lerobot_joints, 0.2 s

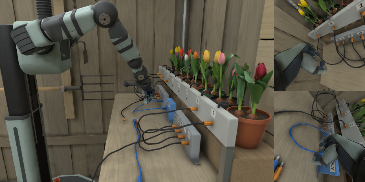R joints 112 9 26 92 -4 0 -67, 540 -31 882, 10 -5 -99, 46 89 0, 13, tips 14 22 90, 14 57 92, 5 37 62, -9 34 56. L joints 136 30 42 121 71 9 29, 484 262 1031, 0 0 -100, -77 -64 0, 12, tips 14 -22 90, 14 -57 91, 6 -37 63, -8 -34 55. Torso joints 773. Base. Camera 429 -961 1198, 5 96 -26, 100 -6 -1
{"right_j1.pos": 111.7, "right_j2.pos": 8.5, "right_j3.pos": 26.0, "right_j4.pos": 91.8, "right_j5.pos": -4.0, "right_j6.pos": -0.2, "right_j7.pos": -67.3, "right_grip.pos": 16, "right_thumb_x.pos": 13.7, "right_thumb_y.pos": 21.8, "right_thumb_z.pos": 90.1, "right_index_x.pos": 14.2, "right_index_y.pos": 57.3, "right_index_z.pos": 91.6, "right_middle_x.pos": 5.0, "right_middle_y.pos": 36.5, "right_middle_z.pos": 62.2, "right_ring_x.pos": -8.7, "right_ring_y.pos": 33.9, "right_ring_z.pos": 55.8, "left_j1.pos": 136.4, "left_j2.pos": 30.3, "left_j3.pos": 41.9, "left_j4.pos": 120.8, "left_j5.pos": 71.4, "left_j6.pos": 9.0, "left_j7.pos": 28.9, "left_grip.pos": 15, "left_thumb_x.pos": 13.9, "left_thumb_y.pos": -22.3, "left_thumb_z.pos": 90.3, "left_index_x.pos": 14.2, "left_index_y.pos": -57.2, "left_index_z.pos": 91.3, "left_middle_x.pos": 5.6, "left_middle_y.pos": -36.7, "left_middle_z.pos": 62.7, "left_ring_x.pos": -8.3, "left_ring_y.pos": -33.5, "left_ring_z.pos": 55.1, "t1.pos": 773.1, "forward.pos": 0.0, "left.pos": 0.0, "turn_left.pos": 0.0}

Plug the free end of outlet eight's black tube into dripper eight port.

{"right_j1.pos": 113.0, "right_j2.pos": 11.2, "right_j3.pos": 27.0, "right_j4.pos": 95.7, "right_j5.pos": -1.4, "right_j6.pos": 2.7, "right_j7.pos": -60.1, "right_grip.pos": 16, "right_thumb_x.pos": 13.8, "right_thumb_y.pos": 21.1, "right_thumb_z.pos": 90.3, "right_index_x.pos": 14.0, "right_index_y.pos": 57.1, "right_index_z.pos": 91.6, "right_middle_x.pos": 5.2, "right_middle_y.pos": 36.9, "right_middle_z.pos": 62.0, "right_ring_x.pos": -8.7, "right_ring_y.pos": 34.1, "right_ring_z.pos": 55.3, "left_j1.pos": 136.4, "left_j2.pos": 30.3, "left_j3.pos": 41.9, "left_j4.pos": 120.8, "left_j5.pos": 71.4, "left_j6.pos": 9.0, "left_j7.pos": 29.0, "left_grip.pos": 15, "left_thumb_x.pos": 13.8, "left_thumb_y.pos": -22.4, "left_thumb_z.pos": 90.3, "left_index_x.pos": 14.5, "left_index_y.pos": -57.7, "left_index_z.pos": 91.3, "left_middle_x.pos": 5.6, "left_middle_y.pos": -36.7, "left_middle_z.pos": 62.8, "left_ring_x.pos": -8.3, "left_ring_y.pos": -33.8, "left_ring_z.pos": 55.0, "t1.pos": 773.1, "forward.pos": 0.2, "left.pos": 0.0, "turn_left.pos": 0.0}
